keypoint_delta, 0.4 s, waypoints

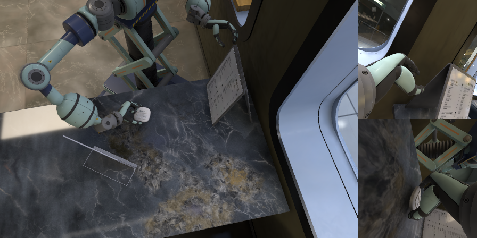R -182 1227 583, 74 67 5, -5 -3 100, 49, tips 13 4 124, 16 91 126, 6 45 63, -10 43 55. L 224 1031 851, 32 29 -90, -92 33 -22, 34, tips 15 -22 124, 21 -71 125, 4 -71 125, -12 -72 122. Camera 1998, 0 91 41, 100 0 0

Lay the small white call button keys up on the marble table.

R500500500500500496500500505t500499500i500502500m500500500r500500500 L500500500496502499504499501t500501500i500500500m500500500r500500500
